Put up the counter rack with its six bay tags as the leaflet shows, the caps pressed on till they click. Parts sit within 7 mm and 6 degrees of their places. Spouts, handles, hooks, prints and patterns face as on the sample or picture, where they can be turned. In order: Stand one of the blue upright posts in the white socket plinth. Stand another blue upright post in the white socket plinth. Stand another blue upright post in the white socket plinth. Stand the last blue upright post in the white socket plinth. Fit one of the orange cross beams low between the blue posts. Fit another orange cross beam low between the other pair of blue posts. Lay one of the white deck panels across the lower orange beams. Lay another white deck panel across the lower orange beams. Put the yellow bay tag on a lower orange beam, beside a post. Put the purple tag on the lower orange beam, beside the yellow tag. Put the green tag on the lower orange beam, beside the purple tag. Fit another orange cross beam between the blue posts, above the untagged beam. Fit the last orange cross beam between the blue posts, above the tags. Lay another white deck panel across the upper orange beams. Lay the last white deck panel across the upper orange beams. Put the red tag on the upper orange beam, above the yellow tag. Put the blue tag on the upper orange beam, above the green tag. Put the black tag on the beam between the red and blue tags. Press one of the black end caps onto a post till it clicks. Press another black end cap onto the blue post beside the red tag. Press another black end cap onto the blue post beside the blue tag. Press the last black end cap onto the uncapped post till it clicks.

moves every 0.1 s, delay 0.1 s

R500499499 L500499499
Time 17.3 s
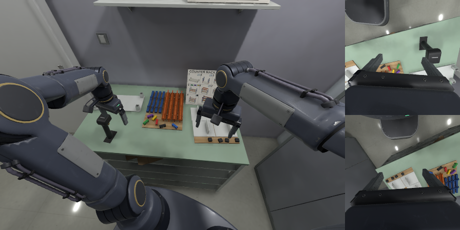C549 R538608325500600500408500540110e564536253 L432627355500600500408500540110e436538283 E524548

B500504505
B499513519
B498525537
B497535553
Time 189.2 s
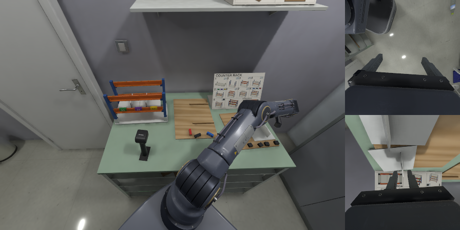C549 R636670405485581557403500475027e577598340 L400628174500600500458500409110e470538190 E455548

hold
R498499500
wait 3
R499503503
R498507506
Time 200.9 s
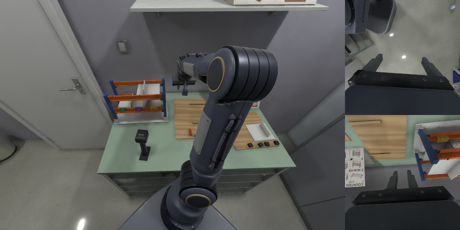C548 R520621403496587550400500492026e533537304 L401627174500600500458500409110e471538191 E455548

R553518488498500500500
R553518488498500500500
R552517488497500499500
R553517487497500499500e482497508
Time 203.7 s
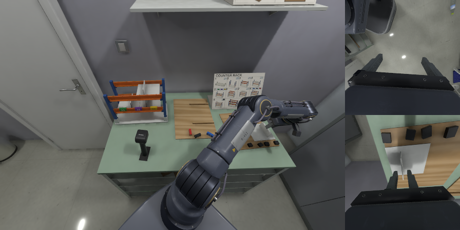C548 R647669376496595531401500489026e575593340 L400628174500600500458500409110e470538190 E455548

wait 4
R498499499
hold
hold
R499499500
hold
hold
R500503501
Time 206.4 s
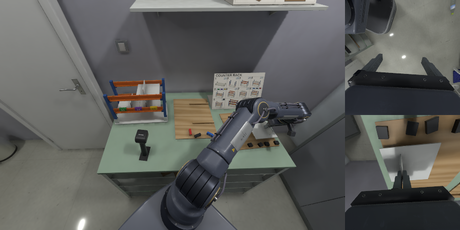C548 R645671380496595532401500489003e574593342 L400627174500600500458500409110e470538190 E455548

R468471509
R459473512
R453475513e459465509
R451475514
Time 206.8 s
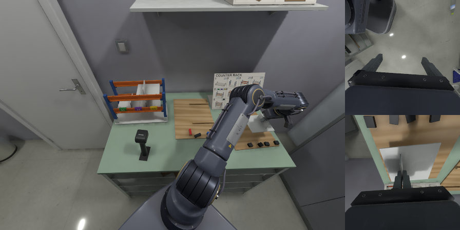C549 R632659384497595532401500489003e560578345 L400627174500600500458500409110e470538190 E455548

R450475514
R451475514
R451476514500501500500
R450476515
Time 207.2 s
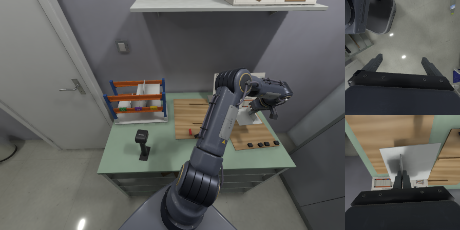C549 R611650390497595532401500489003e544564343 L401627174500600500458500409110e470538190 E455548

R450476514e466474487
R452476513
R451476514
R451476514
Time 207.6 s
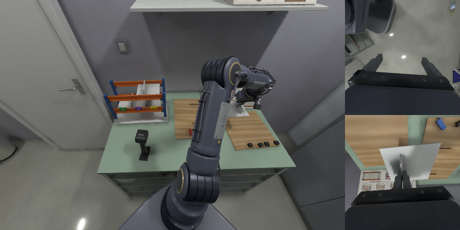C549 R591640396497595532400500490003e531553336 L401627174500600500458500409110e471538190 E455548

R450475514
R452476514500501500500e477485483
R452476514e477488486
R451477514
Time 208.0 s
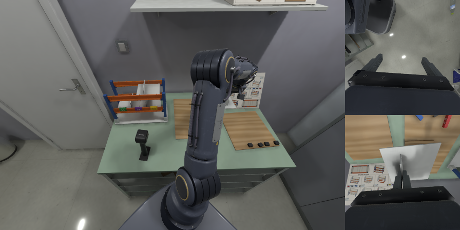C548 R570630402498595532400500491003e521546329 L401628174500600500458500409110e470538190 E455548

R450476514
R450475514
R450475514
R450476515e477500495
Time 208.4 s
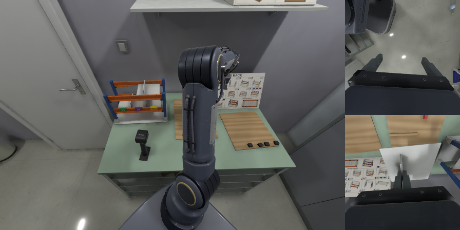C548 R550620408498595532400500491003e513543323 L401628174500600500458500409110e470538190 E455548

R450478514e475502498
R451480512500501501500e476503498
R450482510
R449486509
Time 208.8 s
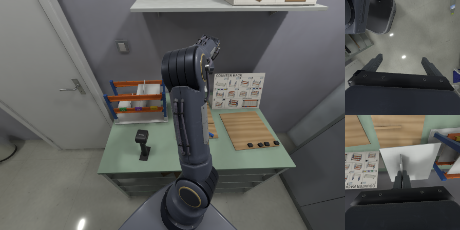C549 R529611414497595532400500492003e503544322 L401628174500600500458500409110e471538190 E455548

R448489508
R447492506
R447496504
R446499502e472509498
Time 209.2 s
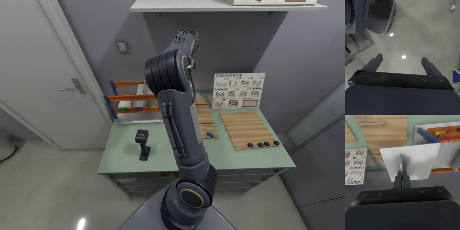C549 R506607417497595532400500492003e493547322 L401628174500600500458500409110e471538190 E455548

R446502501
R445503500501501500500
R445504500
R444503500
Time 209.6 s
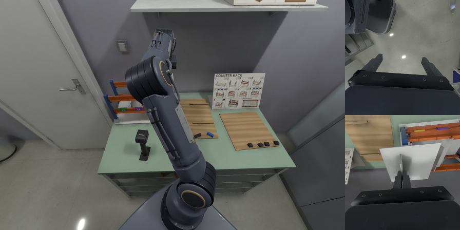C549 R483609418498595532400500493003e482552321 L401628174500600500458500409110e471538190 E455548

R445504500
R445504500
R445504500
R445504499e478524508
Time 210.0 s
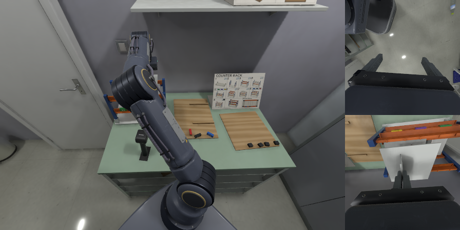C549 R460611418498595532400500493003e473559322 L401628174500600500458500409110e471538190 E455548

R448504499
R453503500
R465502500500501501500
R478501500
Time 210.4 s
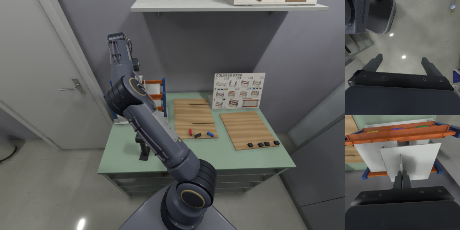C549 R438612418498595532400500493003e466569327 L401627174500600500458500409110e471538190 E455548

R490500499
hold
R500499499
hold
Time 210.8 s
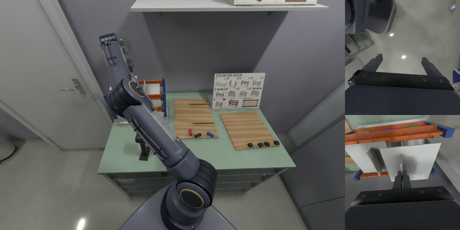C549 R434613418498595532400500494003e466570328 L401628174500600500458500409110e471538190 E455548

R501499500
hold
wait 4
R502499499
hold
